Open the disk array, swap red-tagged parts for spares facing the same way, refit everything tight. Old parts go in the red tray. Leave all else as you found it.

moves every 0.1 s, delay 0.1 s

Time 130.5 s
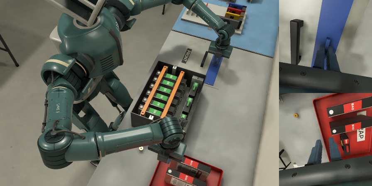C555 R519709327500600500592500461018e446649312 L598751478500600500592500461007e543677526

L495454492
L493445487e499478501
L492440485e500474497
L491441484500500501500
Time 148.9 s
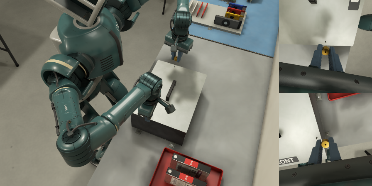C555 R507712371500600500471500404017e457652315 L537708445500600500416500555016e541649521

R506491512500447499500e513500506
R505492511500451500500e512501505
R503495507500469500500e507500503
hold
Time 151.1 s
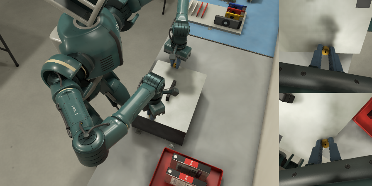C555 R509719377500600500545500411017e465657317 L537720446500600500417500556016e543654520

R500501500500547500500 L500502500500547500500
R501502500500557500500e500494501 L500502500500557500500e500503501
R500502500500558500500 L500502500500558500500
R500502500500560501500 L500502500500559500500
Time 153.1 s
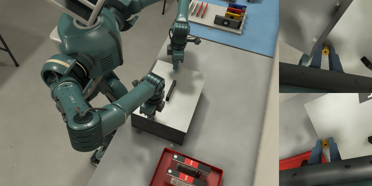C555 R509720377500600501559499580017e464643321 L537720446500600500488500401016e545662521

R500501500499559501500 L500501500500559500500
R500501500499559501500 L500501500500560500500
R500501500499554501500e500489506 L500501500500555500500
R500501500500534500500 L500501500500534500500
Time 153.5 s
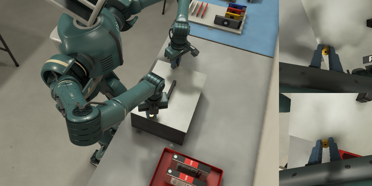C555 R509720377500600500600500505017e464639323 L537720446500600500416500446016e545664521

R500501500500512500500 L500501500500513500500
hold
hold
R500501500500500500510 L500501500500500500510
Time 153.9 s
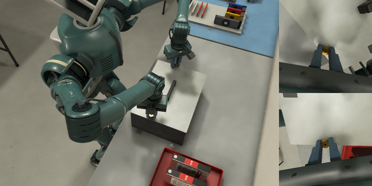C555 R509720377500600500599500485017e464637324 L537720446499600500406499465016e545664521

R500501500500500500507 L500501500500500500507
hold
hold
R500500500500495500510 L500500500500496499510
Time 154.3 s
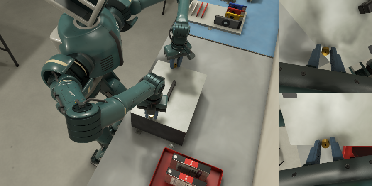C555 R509720377500600500599500485024e464637324 L537720446499600500406499465023e545665521

R500500500500475500500 L500500500500475500500
R500500500500453500500 L500500500500453500500e500496500
R500500500500443500500 L500500500500444500500
R500500500500442500500 L500500500500442500500e499493500
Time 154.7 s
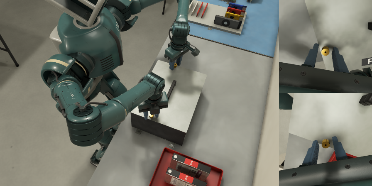C555 R509720377500600500595500532034e464639323 L537720446500600500433500426033e545664520

R500500500501442500500e499509496 L500500500500441500500
R501500499501442500500 L500499500500441500500
R501500500501441499500 L500500500499441500500
R500500500500441499500e500508496 L500500500499441500500
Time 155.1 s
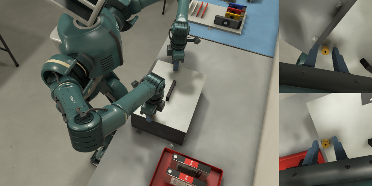C555 R509720377500600500535500594034e464644321 L537720446500600500515500401033e545662520

R499500500500441500500 L500500500500441500500
R500500500500441500500 L500500500500442500500e499494499
R500500500501441500500e500507497 L500500500500442500500
R500500500501442500500 L500500500500442500500
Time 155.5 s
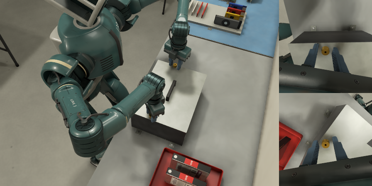C555 R509720377500600500448500586034e465648320 L537720446500600500586500450033e544660520

R500500501501442499500 L500500500500441500500
R500500500501442499500e499506498 L501500500499441500500
R500500500500441500500 L500500500499442500500
R500500500500442500500 L500500500500442500500e499494500
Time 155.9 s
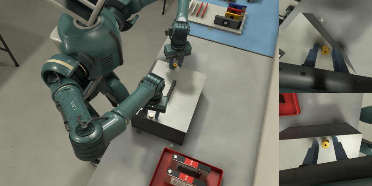C555 R509720377500600500401500514034e464651318 L537720446500600500593500536033e544659520

R500500500500442500500 L500500500500441500500
R500500500501442500500e500505498 L500500500500441500500
R500500500501442500500 L500500500500442500500
R500500500500441499500 L500500500500442500500e499494499
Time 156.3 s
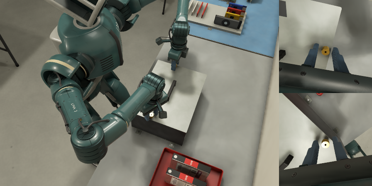C555 R509720377500600500426500432034e465654318 L537720446500600500531500595033e544657520

R500500500500441499500e500504499 L500500500500442500500
R500500500501441500500 L500499500499441500500
R500500500501441500500 L500500500499441500500
R500500500500445500466e501504499 L500500500500445500466e499494499
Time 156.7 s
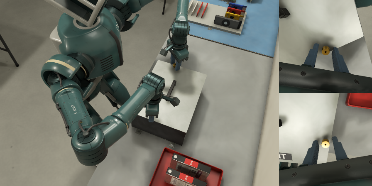C555 R509720377500600501507501400034e465656317 L537720446500600499446500584033e543655520

R500500500500466500500 L500500500500466500500
R500500501500488500500
hold
L500500500500500501500
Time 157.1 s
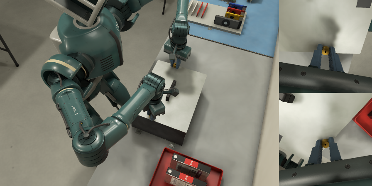C555 R509720377500600500547500412017e465657317 L537720446500600500416500555017e543653520

hold
L500500500500500500500
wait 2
R500500500500525500500 L500500500500525500500
R500500500500550500500e499495501 L500500500500550500500
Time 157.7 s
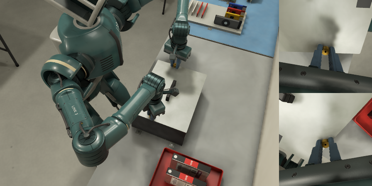C555 R509720377500600500546500411017e465657317 L537720446500600500416500555016e543653520

R500500500499558500500 L500500500500558500500
R500500500499558500500 L500500500500559500500e501504500
R500500500500559501500 L500500500500559499500
R500500500500559501500e500493502 L500500500500558499500
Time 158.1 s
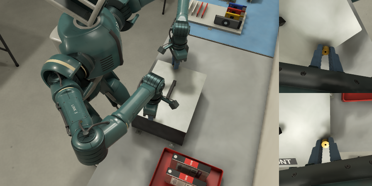C555 R509720377500600500468500405017e465655317 L537720446499600500482500598016e543656520

R500500500499559501500 L500500500500559500500
R500500500499558500500 L500500500500558500500
R500500500499559500500e499492502 L500500500500559500500e500502500
R500500500500559501500 L500500500500559500500
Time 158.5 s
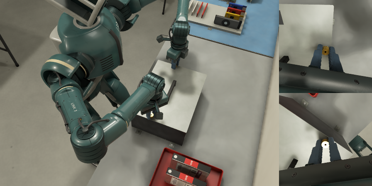C555 R509720377500600500406500465017e465653318 L537720446500600500565501576016e544658520

R500500500500559501500 L500500500500558499500
R500500500499559501500e501492503 L500500500500559499500
R500500500499559501500 L500500500500559500500
R500500500500559501500e500491503 L500500500500559500500e500502499
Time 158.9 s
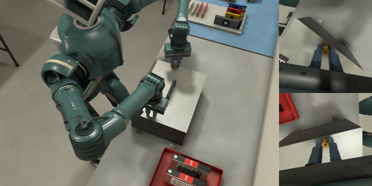C555 R509720377500600500414500551017e464650319 L537720446500600500600500497016e544660521

R500500500500558500500 L500500500500558499500
R500500500499558500500 L500500500500558499500
R500500500499559501500e500491504 L500500500500559500500
R500500500500559501500 L500500500500559500500e500500499
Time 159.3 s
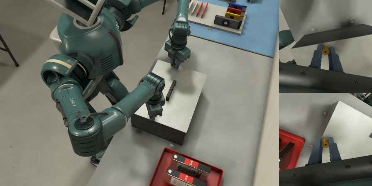C555 R509720377500600500486500599017e464647320 L537720446500600500561500421016e544661521

R500500500500558500500 L500500500500558499500
R500500500499559500500 L500500500500559499500
R500500500499559501500e500490505 L500500500500559500500
R500500500499559501500 L500500500500559500500
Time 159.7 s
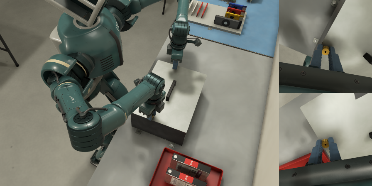C555 R509720377500600500568500574017e464643321 L537720446500600500477500403016e544663521

R500500500499559501500 L500500499500559500500
R500500500500555501500e500488506 L500500499500555499500e501501499
R500500500500533500500 L500500499500534499500
R500500500500512500500
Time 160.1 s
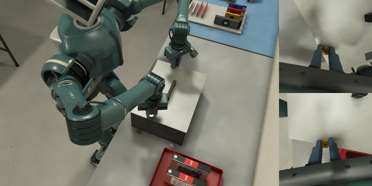C555 R509720377500600500600500496017e464638324 L537720446500600500411499455016e545664521

hold
L500500499500500500500
hold
hold
R500500500500500500510 L500500499500499500510
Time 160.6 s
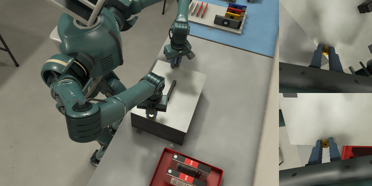C555 R509720377500600500599500485017e464637324 L537720446500600500406500465016e545664521

R500500500500500500507 L500500499500499500507
hold
hold
R500500500500496500510 L500500501500496500510
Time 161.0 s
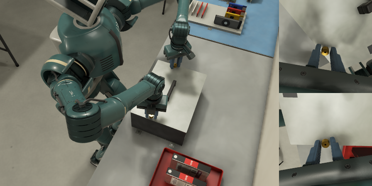C555 R509720377500600500599500485024e464637324 L537720445500600500406499465023e545664520

R500500500500475500500 L500500501500476500500
R500500500500453500500 L500500500500453500500
R500500499500443500500 L500500500500443500500e499494499
R500500499500442500500e500509496 L500500500500442500500
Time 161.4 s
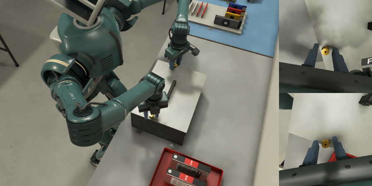C555 R509720377500600500594500533034e464639323 L537720446500600500433500426033e545664521

R500500500501442500500 L500500500500442500500
R500500501501441500500 L500500500500441500500
R500500500500442499500e500507496 L500500500500441500500
R500500500500441499500 L500500500499441500500
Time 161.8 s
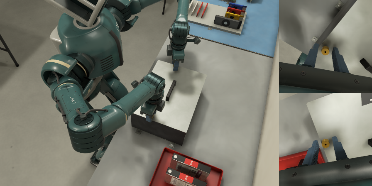C555 R509720377500600500534500594034e464644321 L537720446500600500516500401033e545662520

R500500500501442500500 L500500500499442500500e499496500
R500501500501442500500 L500500500500442501500
R500501500500441500500e501506498 L500500500500441500500e499494499
R500500500500441500500 L500500500500441500500
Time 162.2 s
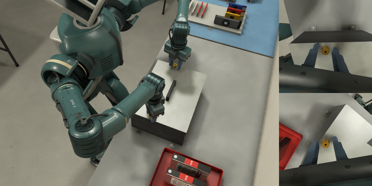C555 R509720377500600500449500586034e464648319 L537720446500600500586500450033e544661520

R500499501501441500500 L500500500499441500500
R500500500501441499500e500506497 L501500500500441500500e498495500
R500500500501442499500 L500500500500442500500
R500500500500442500500 L500500500500442500500
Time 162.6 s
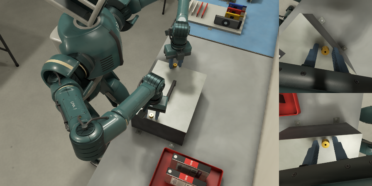C555 R509720377500600500401500514034e465651318 L537720446500600500593500536033e544659520

R500500500500441500500e501506499 L500500500500441500500e499495500
R500500500501441500500 L500500500500441500500
R500500500501441500500e500505498 L500499500500442500500
R501500500500441499500 L500500500500441500500
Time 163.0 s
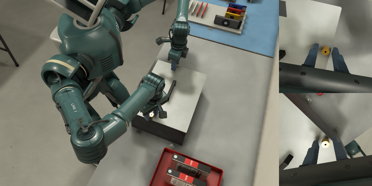C555 R509720377500600501427500432034e465654318 L537720446500600500531500595033e544657520

R500500500500442499500 L500500500500441500500
R500500500500442500500e500505499 L500500500500442500500e499493500
R500500500500442500500 L500500500500442500500
R500500500500445500466 L500500500500446500466
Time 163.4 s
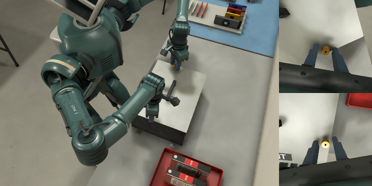C555 R509720377500600500506500400034e465656317 L537720446500600500446500584033e543655520

R500500500500465500500e500500500 L500500500500466500500
L500500500500488500500
hold
hold
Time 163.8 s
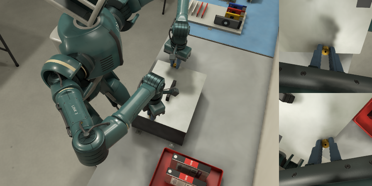C555 R509720377500600500546500411017e465657317 L537720446500600500416500555017e543654520

hold
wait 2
R500500500500524500500 L500500500500524500500
R500500500500549500500 L500500500500549500500e500501501
R500500500500558500500 L500500500500558500500
